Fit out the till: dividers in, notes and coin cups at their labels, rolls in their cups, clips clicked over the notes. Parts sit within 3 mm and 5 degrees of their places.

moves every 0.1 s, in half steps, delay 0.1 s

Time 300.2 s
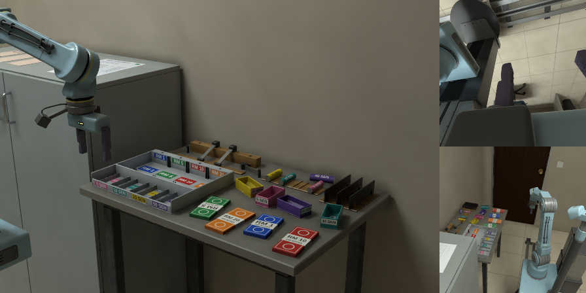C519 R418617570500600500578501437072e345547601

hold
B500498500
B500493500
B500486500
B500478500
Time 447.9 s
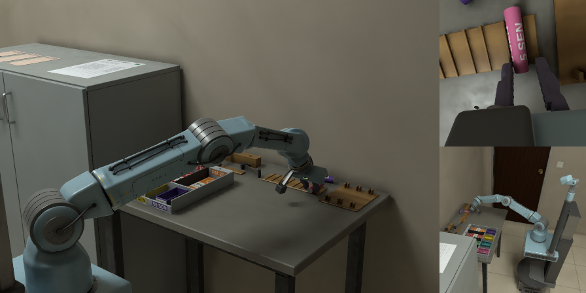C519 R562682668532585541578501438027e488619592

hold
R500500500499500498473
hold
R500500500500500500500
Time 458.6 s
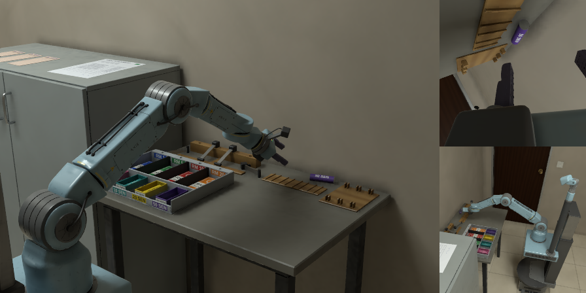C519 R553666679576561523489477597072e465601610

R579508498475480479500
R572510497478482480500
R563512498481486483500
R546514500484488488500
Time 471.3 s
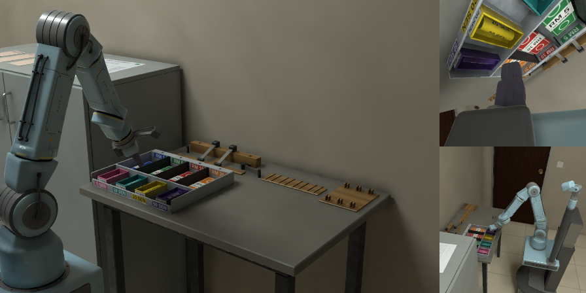C519 R437658656532586540479466592000e408551585

R517500486503532519500
R517500486503532519500
R517500486503532519500
R519500485502532520500
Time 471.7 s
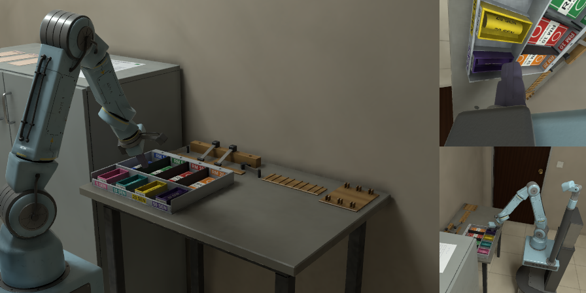C519 R442657653527590534511462592000e411551583

R517502486501532518500
R519502485502532517500
R517502486502532517500
R517500486500534516500
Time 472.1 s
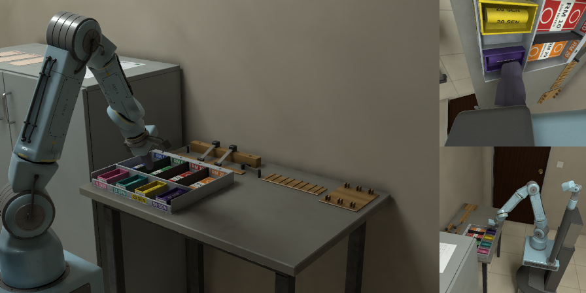C519 R446658650523593529538464585000e416552580

R517500486500534516500
R517500486501534515500
R519502485501534515500
R517502486499532514500
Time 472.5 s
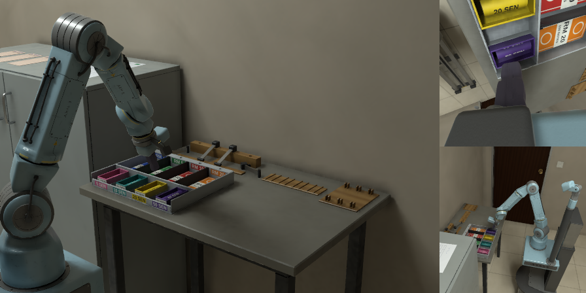C519 R450658647519595524562470572000e419553579

R517500486499532514500
R517500486498534513500
R519500485498534513500
R517500486498534513500
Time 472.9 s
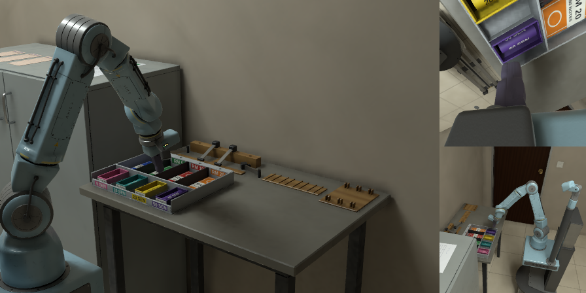C519 R453658644515597519579477557000e421554578

R519500485498536513500
R517502486497536511500
R517502486497534511500e514506497
R517500486497534511500
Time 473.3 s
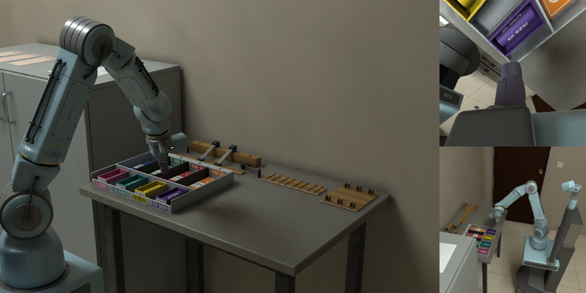C519 R457658641511598514593485534000e423555578

R519500485497536511500
R517500486496534509500
R517502486496534509500
R517502486495536507500
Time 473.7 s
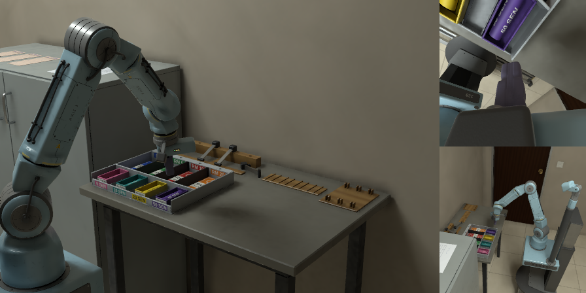C519 R461658638506599509599493508000e425556578

R517504486495536507500
R517504486493534508500
R519504485493536508500
R519504485494536506500
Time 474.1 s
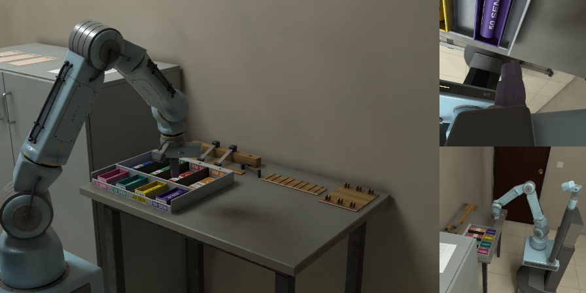C519 R465659635502600503598499481000e428557580

R517504486494536506500
R517506486492534507500
R517508486492534507500
R516508487493534504500
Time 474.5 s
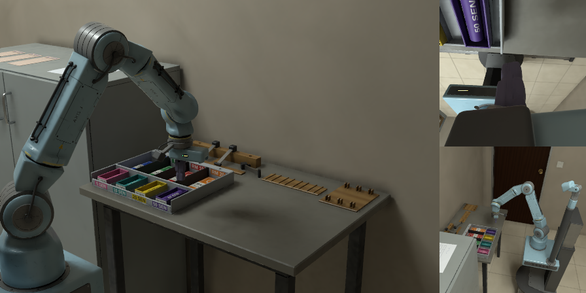C519 R469660631497600497588502453000e430559582

R514508488493528504500
R513510491493522504500
R511512494496516502500
R504512495497512499500
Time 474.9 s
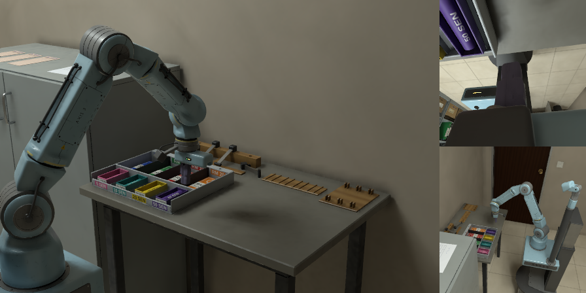C519 R471663629494600494580501440000e432560584

R503510496497508499500
R502508499498504501500
hold
hold
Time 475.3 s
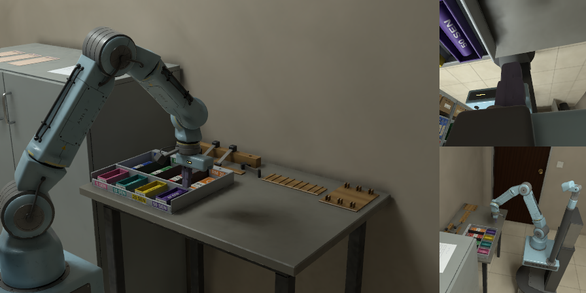C519 R472664629494600493578501437000e433561585

R500500500
hold
R498502501
R492504511502500499500
R485506522
R476512536503500496500
R470516549504500495500
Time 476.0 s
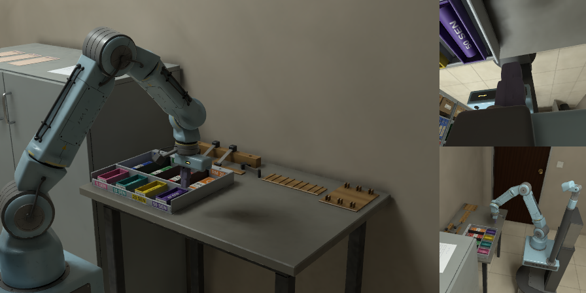C519 R469665632494600494578501437000e433562587

R462518555506500494500
R462520555507500496500
R468522550505502497500
R475524541505502497500
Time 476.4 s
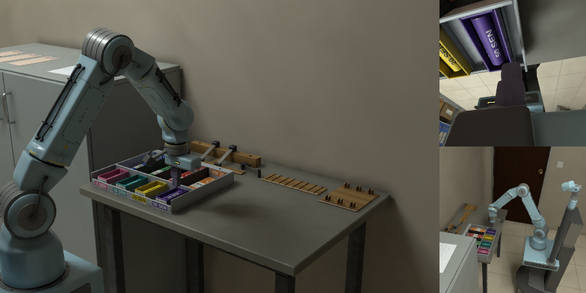C519 R461669644498600498578501437000e431563594

R482526526
R491528512
R497530504
R498526501
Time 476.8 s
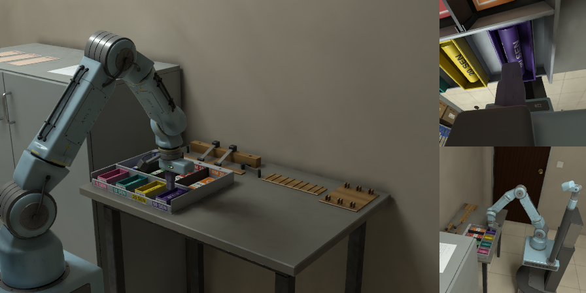C519 R458675649499600500577501437000e432566598

R500518500
R500510500
R503506496
R503506494
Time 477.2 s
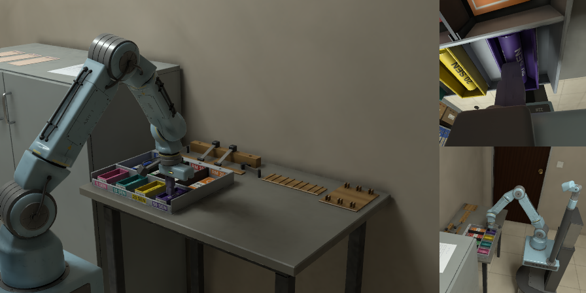C519 R458678649499600500577501437000e433567599

R507506492499498498500e511502494
R506508490e511502494
R504508491e507502496
R501506493e504502498
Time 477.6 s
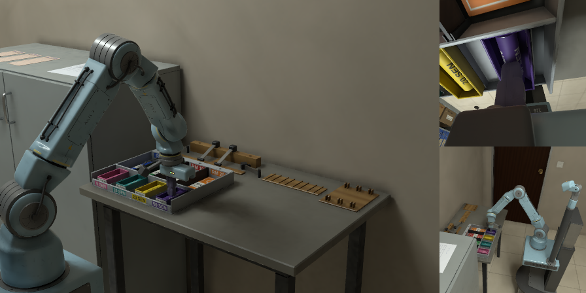C519 R460678647500600500578500437000e434567598

R500498496e498500496
R500490496e494496494
R502476499e492488489
R503466496e490484485
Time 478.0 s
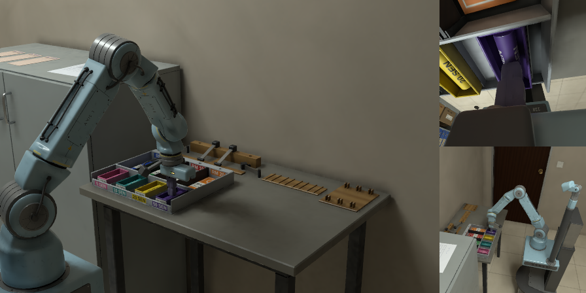C519 R460676647500600500578500437000e433566596

R510466485499500503500e491484480
R519472472497500504500e497488474
R531474456496500505500
R536474446494500506500
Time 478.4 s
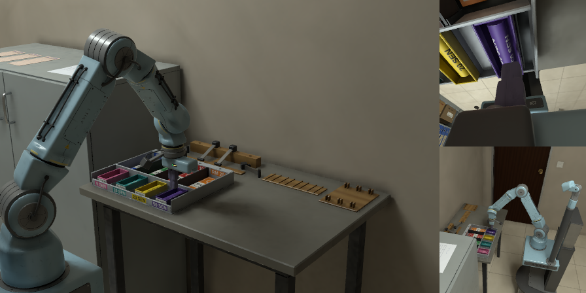C519 R463670642498600499578501437000e432563591

R535478447493500504500
R531484456495500503500
R523488467495500503500
R516492475
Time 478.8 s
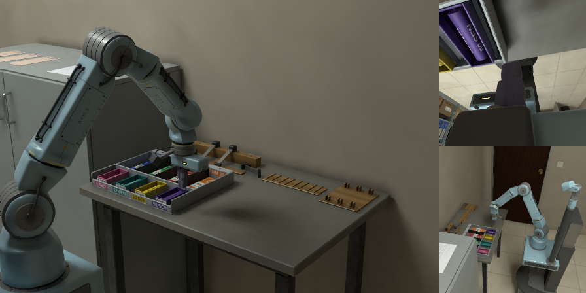C519 R470665632495600495578501437000e433561585

R510494485498500501500
R505496493
hold
hold
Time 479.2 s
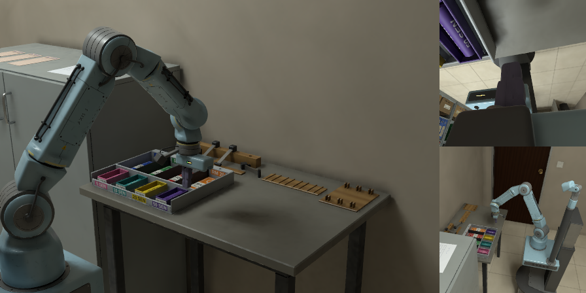C519 R472664629494600493578500437000e433561584

hold
hold
hold
R500502500
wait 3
R495490512501498502531
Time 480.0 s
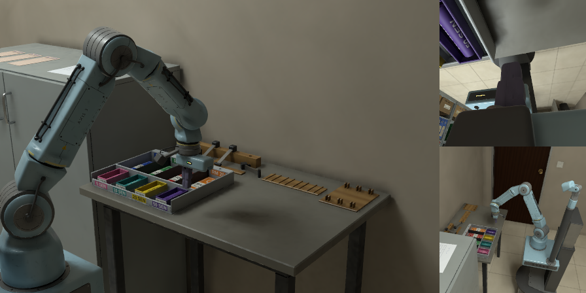C519 R472664629494600493578500437000e433561584

R492482527503496501500
R486480553508490498500
R479482578512486498500
R473488597512484498500
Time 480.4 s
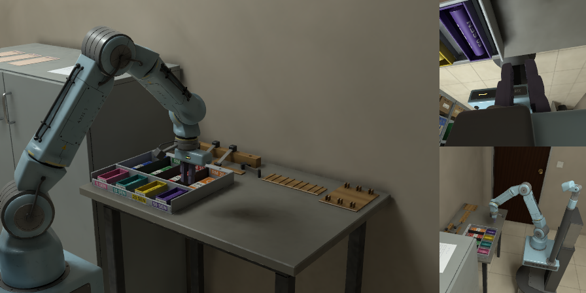C519 R469661637495600497581503442029e432561587

R472494607514482497500
R470496608516480496500
R470498608516480496500
R471498609515482494500
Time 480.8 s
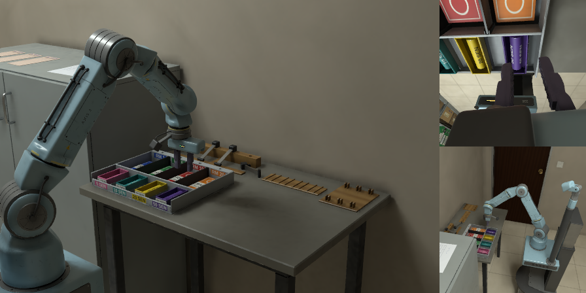C519 R463659660497600507589506454031e433565596

R472500607515482494500
R468500609515482494500e506532549
R470500608515482494500
R472500607514482492500
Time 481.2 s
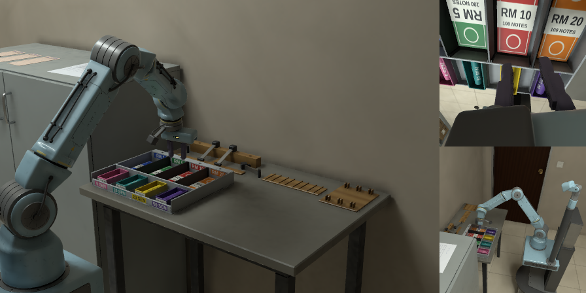C519 R456659687500598519595506469031e434572608

R470498608514482492500
R470500608514482492500
R472500607514482492500
R472500607515482490500
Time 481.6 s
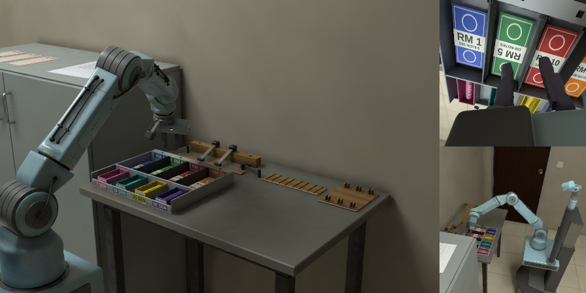C519 R450659707502596528598503482031e432581621

R472502607515482490500
R474506606513484491500
R473512601513484491500
R476516586511486492500
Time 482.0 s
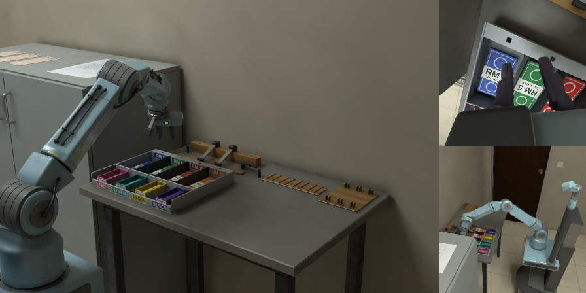C519 R444660731504593537600498495031e427595635

R482516567510490492500
R489520547508494493500
R494524531504496495500
R499518514
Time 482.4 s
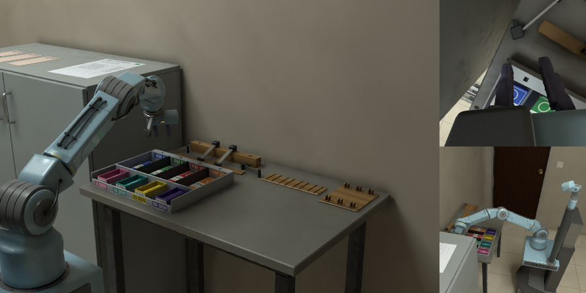C519 R440665745506590543600492502031e423605643

R500510504
hold
hold
hold
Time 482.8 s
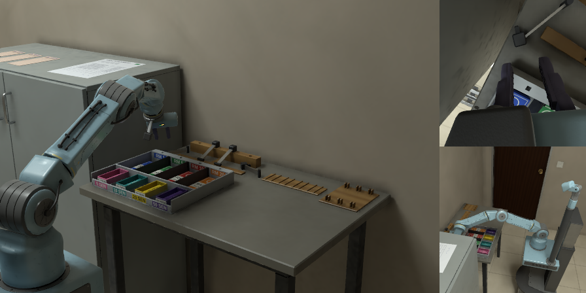C519 R440666745506590543600492502031e423606644

R500500500
R501508502501498502500
R501522506500496504500
R502538512501494506500
R501554518501490506500
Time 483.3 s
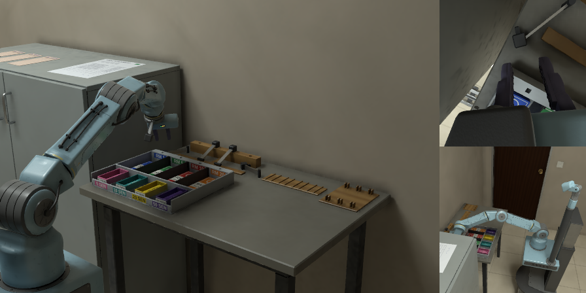C519 R440669746504590544600494504031e425610645

R501554515501492506500
R502548512500496504500
R503536510
R504532507
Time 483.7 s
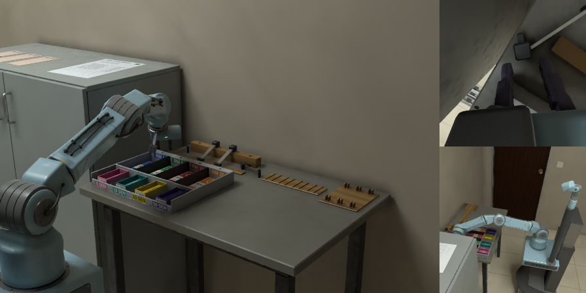C519 R441680749498590544600498509031e426620648

R506522506
R502514504
R501506502
hold
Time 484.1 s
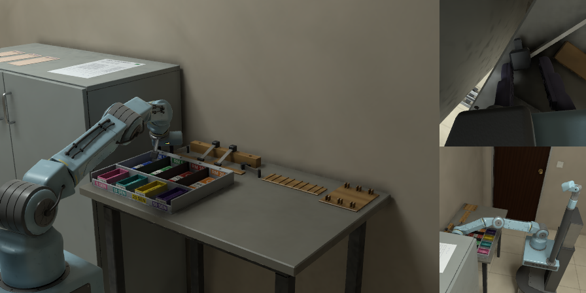C519 R441684750498590544600498509031e425624649

hold
hold
R500500500500500500469
hold
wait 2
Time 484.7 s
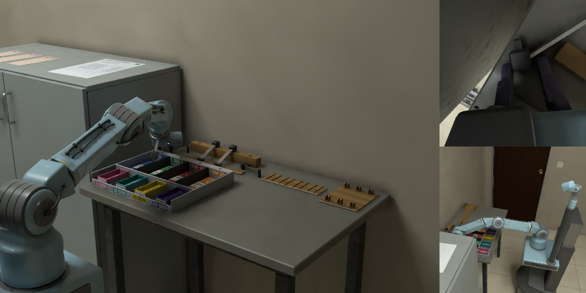C519 R442684750498590544600498509022e425624649

hold
hold
R500498500
R500486500
